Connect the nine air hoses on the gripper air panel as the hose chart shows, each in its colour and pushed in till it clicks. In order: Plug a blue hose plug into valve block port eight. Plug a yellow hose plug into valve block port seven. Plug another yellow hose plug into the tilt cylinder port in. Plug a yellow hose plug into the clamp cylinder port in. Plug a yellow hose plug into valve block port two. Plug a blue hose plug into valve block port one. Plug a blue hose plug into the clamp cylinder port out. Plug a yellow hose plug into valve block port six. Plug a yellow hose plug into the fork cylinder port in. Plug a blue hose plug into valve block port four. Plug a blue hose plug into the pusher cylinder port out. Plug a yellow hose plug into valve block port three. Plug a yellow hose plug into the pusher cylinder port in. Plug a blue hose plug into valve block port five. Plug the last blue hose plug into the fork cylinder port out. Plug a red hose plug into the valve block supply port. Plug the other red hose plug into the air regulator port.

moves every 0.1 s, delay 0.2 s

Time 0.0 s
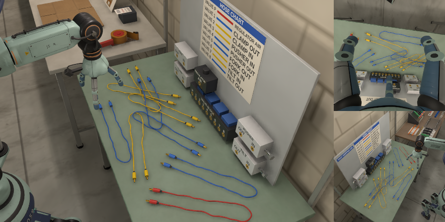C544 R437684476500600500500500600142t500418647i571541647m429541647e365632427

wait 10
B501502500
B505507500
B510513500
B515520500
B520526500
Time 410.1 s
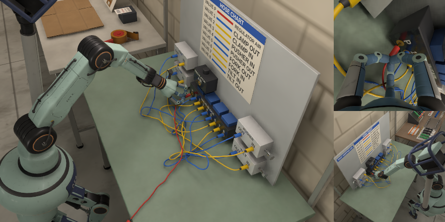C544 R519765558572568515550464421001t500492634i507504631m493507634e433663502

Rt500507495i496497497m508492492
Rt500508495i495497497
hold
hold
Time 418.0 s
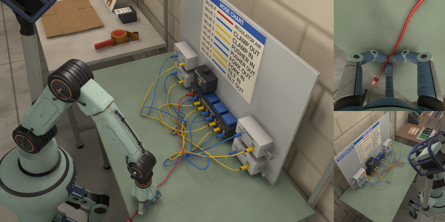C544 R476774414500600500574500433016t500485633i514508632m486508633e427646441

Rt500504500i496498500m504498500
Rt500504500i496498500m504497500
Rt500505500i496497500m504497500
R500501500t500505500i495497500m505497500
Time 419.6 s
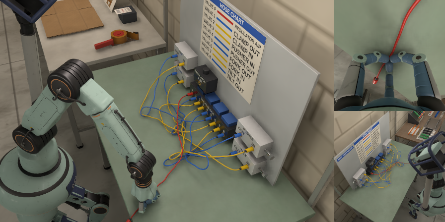C544 R476774414500600500574500433004t500491634i508505634m491505634e426645441

hold
hold
hold
R500501500
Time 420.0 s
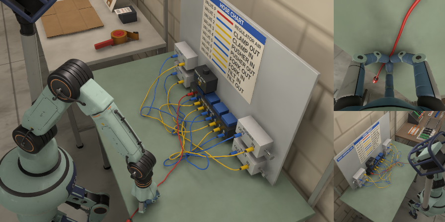C544 R476774414500600500574500433004t500491634i508505634m491505634e426645441

R501500500
R504494499500498500500
R508488497500495500500
R515489495500492500500
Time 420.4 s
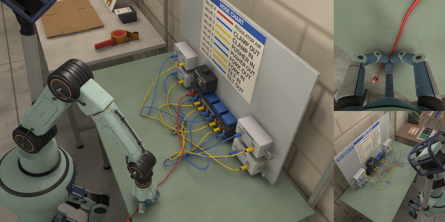C544 R476774414500600500574500433004t500491634i508506634m491505634e426645441

R522494493500488500500
R527497492500486500500
R529498491500484500500
R530500490500483500500
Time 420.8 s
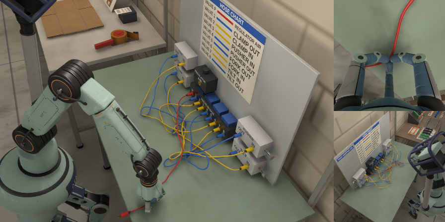C544 R482770412500600500582500442003t500491634i508506634m491505634e428646440

R530502490500484500500
R527503491500486500500
R524505493500487499500
R518509495500490499500
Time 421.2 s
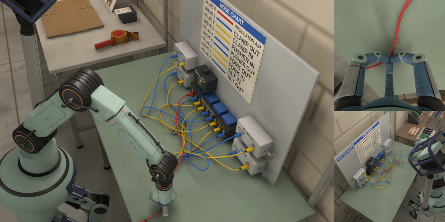C544 R495770408499600500593501463003t500491634i508506634m492505634e435653437

R511512496500494499500t500504497
R505508498500497500500t500499498i500499498m500500498
Rt500489500i509504499m491505499
R500500500t500483499i514507499m486509499
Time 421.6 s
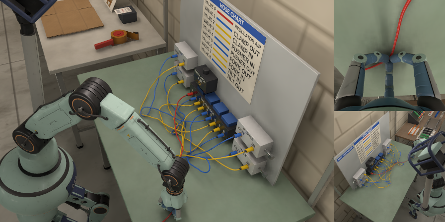C544 R503773405499600500597501477003t500491634i508506634m492505634e440659435

Rt500483501i515508500m486509500
Rt500490500
Rt500497499i505503500
hold
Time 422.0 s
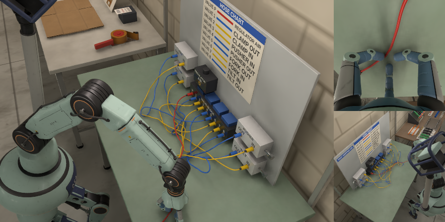C544 R504774405499600500598501479029t500476633i519511633m481511633e441660435

hold
hold
hold
hold
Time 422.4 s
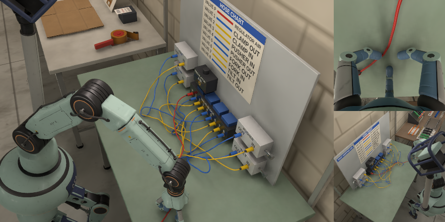C544 R504774405499600500598501479038t500473632i524514633m477514633e441660435

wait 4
R500498500
R500495500
R500490500
R500486500500500499500t500506500i496497500m504497500
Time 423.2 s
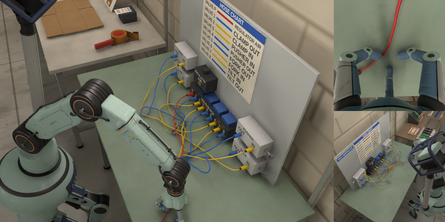C544 R504773405499600500598501479038t500473632i524514633m477514633e441659435

R499479499500504496500
R497473498501508492500i496497500m504497500
R495475498503515488500t500503500i495498500m504497500
R495481497504521485500i496498500
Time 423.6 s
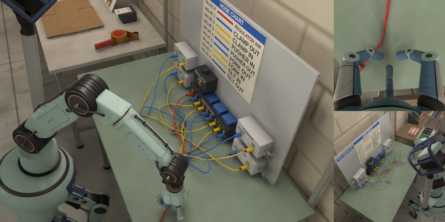C544 R504767405502600500597498476032t500477632i522512633m479512633e437656436

R495486497505524484500t500499500i498499499m502499499
R495489497505525485500t500501499i497498498m504498498
R495491497505526486500t500500499i498499499m502499499
R495492497504526486500t500502499i497498499m503498499
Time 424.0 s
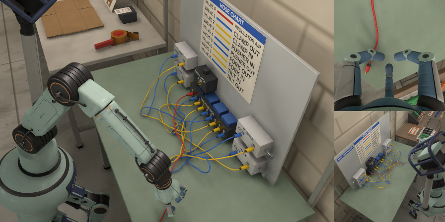C544 R502758404526597502581479446024t500479632i517510632m483509633e427646438

R495494498503525487500t500499501i501501501m499501501
R495494498502526488500t500501500i499499499m502499499
R495495498502527489500t500500501i502501501m498501501
R495496498501528489500
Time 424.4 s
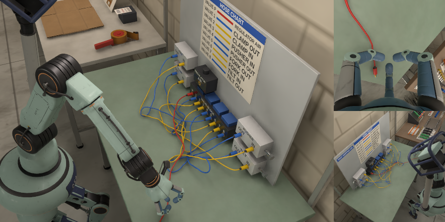C544 R501755402543590495554470421020t500481632i515508631m485508632e419641441

R496496498501528490500i501501501
R496497498500527491500
R496498498500525492500
R496498498500524494500
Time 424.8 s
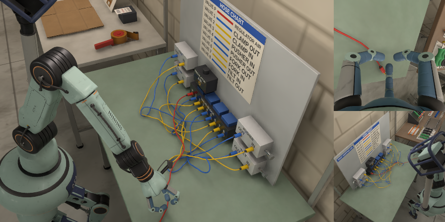C544 R499752401551583478512468406022t500480632i516509632m484509632e415638445

R497499498499524495500
R496500498499525496500
R497500497500526496500
R497500497500526496500
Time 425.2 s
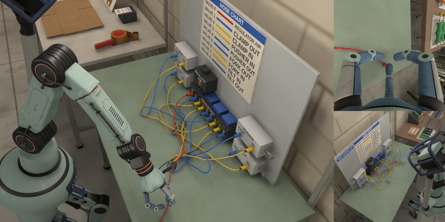C544 R497751399548578459474468409022t500480633i516510632m483509632e415637448

R497501497499527496500
R497502497500527497500
R497502496501527498500
R497502496501527499500
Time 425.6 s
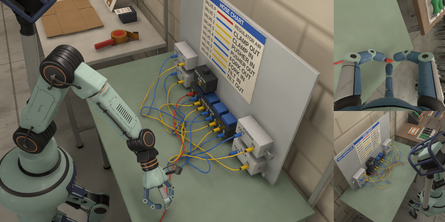C544 R495752397530575441435472430022t500480633i516510632m483509632e419639450

R498503496501527499500
R498505496501527499500
R497506495502526499500
R496507495503527500500
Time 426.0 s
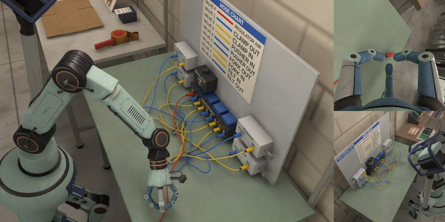C544 R493753395507576436411475461022t500480633i516510632m483509632e427644450

R496509494504527501500
R497511493505526501500
R496515492504523501500
R494518492504519502500
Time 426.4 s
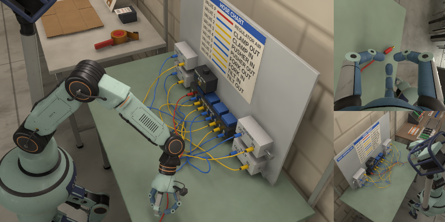C544 R491757393482580442403476497022t500480633i516510632m483509632e435651447

R495519493503512503500
R496518494501505503500
R497513496500502502500
R498508498
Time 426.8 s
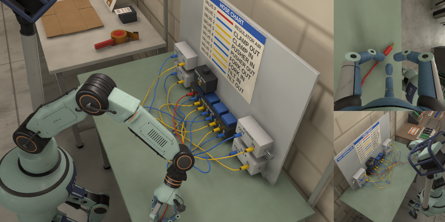C544 R488764390466581453406472519022t500480633i516510632m483509632e443660442

R499504499501500501500
hold
hold
R500500500
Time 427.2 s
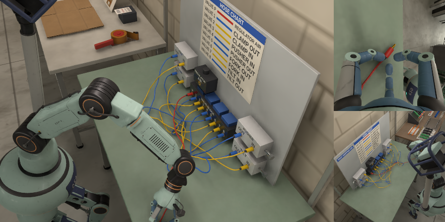C544 R487767390464581454407470520022t500480633i516510632m483509632e445663440

R500500500499496500500
R501501501499491500500
R501500502500489499500
R500500503500489499500
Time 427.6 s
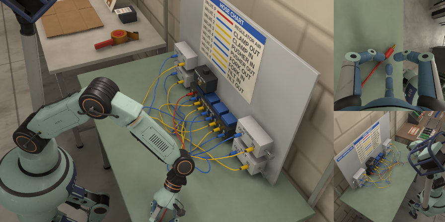C544 R488768389466581452406470516022t500480633i516510632m483509632e445663441

R499502501500491500500
R499503498
R499505497
R499505497
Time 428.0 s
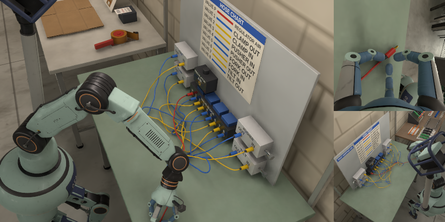C544 R488768390473581447404471503022t500480633i516510632m483509632e443659443

R499505498
R500505499
R500506500
R500506501
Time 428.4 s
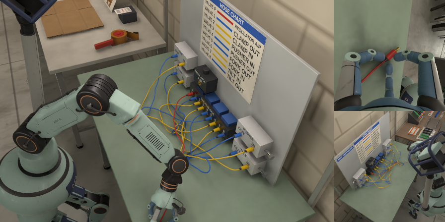C544 R488770389474581447404471503022t500480633i516510632m483509632e443660442

R500506501
R500506500
R500500500
R499499500t500499501
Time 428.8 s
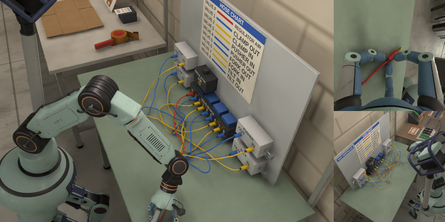C544 R488772389474581447404471503022t500481632i516510632m484509632e444661442

hold
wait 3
R500501500t500505500i496498500m504498500
R500502500
Rt500505500i496498500m504498500
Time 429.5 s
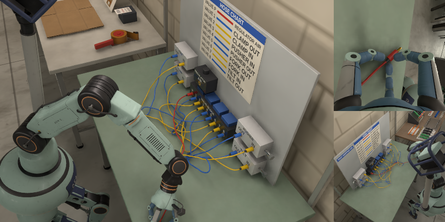C544 R488772389474581447404471503022t500481633i516510632m483509632e444661442

Rt500504500i496498500m504498500
Rt500504500i500500501m504498500
Rt500504500i501500500m504498500
R500502500t500504500i501500500m501500500
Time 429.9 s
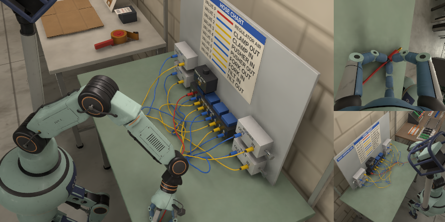C544 R488772389474581447404471503013t500486633i513508632m487507633e444662442

Rt500502500m499500500
R500501499t500501498i496498498m503497497
Rt500502498i494496497m505496496
hold
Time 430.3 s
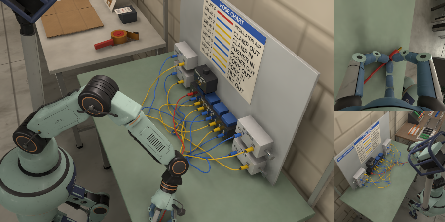C544 R488772389474581447404471503010t500490633i514508632m489507633e444662442

Ri495497498m505497497
Rt500503498i496498499
hold
Ri498499500
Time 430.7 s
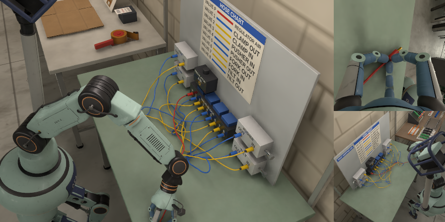C544 R488772389474581447404471503008t500489633i512506631m490506632e444662442

R500500499
R500499500499500500500
R500497500497500501500t500503497m505497497
R500495500493500503500
R500492500489500506500t500504497i497499499m506495496
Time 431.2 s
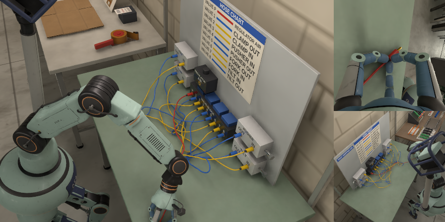C544 R488772389474580446405470503008t500489633i511506631m490506633e444662442

R502490502487500507500t500505497i495497497m507495495
R507486506491500504500i494497497
R511483511497499502500i495497497
R512480519499496501500t500505497
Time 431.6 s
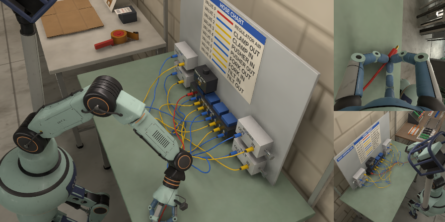C544 R488768389468569435407464508006t500489632i510505631m491506633e447664444

R513478527499492501500
R512477535499487501500
R510478541499484501500
R508479543499481501500
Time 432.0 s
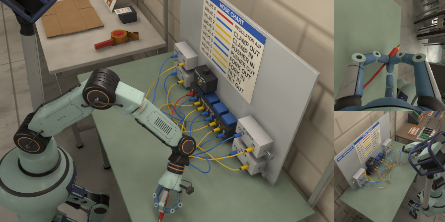C544 R493759399473567431407463500003t500490632i506504629m492507632e446661450

R507482542498480502500
R506483544498479502500t500506497i498499499m507494495
R505485543499479502500t500505497
R504486543499478502500t500506497
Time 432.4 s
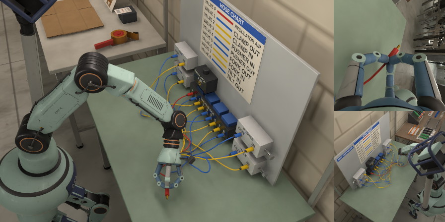C544 R497750418493565424412460475003t500490632i506504629m492507632e438653460

R504486544498477502500t500507496i497498498m508493493
R504487544498477502500t500507495i496497497m509492492
R504487544499477502500t500508495i495497497m510492492
R504488545499476502500
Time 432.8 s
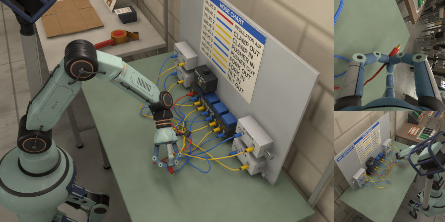C544 R500744435514563424424458451002t500491633i506504629m492507633e429646467

R503489545499476502500
R504490545499476502500
R504490545498476502500
R504491545498476502500
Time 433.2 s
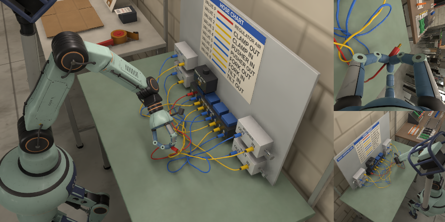C544 R502739454538562431447454429001t500492633i506504629m492507633e420641471

R504491546499475502500
R505491545499475502500
R505492546499475502500
R506494546498476503500
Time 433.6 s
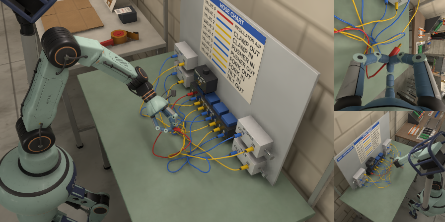C544 R504735475559561448477450416001t500492633i506504629m492507633e414637473

R507494546498476503500
R507494547499476502500
R508495548499475502500
R510497549499476502500
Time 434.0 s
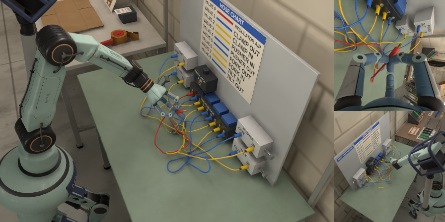C544 R507731499573563473515447417001t500492633i506504629m493507633e410636473

R512499550499477502500
R515501550499478502500
R518504550500480502500
R519507544500486501500
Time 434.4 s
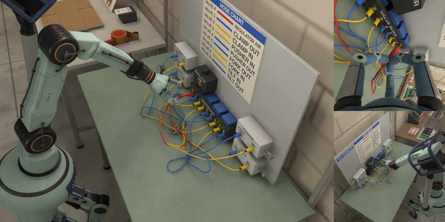C544 R511730521576564497543445428001t500492633i506504629m493507633e411637476

R519509533500492500500
R517510522501496500500
R515509514501498500500
R511506507i496497498m509492493
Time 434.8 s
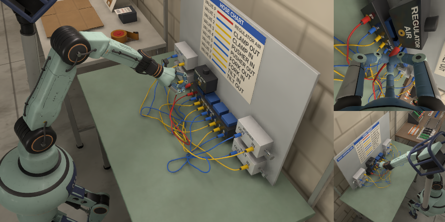C544 R519733539575566510556445438001t500492633i506504629m493507633e418642483

R507504503t500506496i497498499m507493494
hold
R501501500
hold
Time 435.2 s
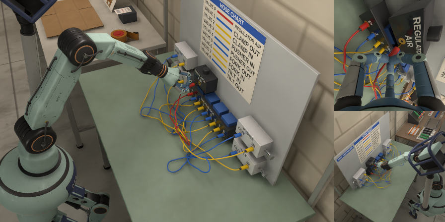C544 R523736542575566511557446438001t500491633i506504629m493507633e422646486

hold
hold
R501500503500502500500
R501500505500504500500i498499499m506493494
R502500506500505499500t500505497m506494495
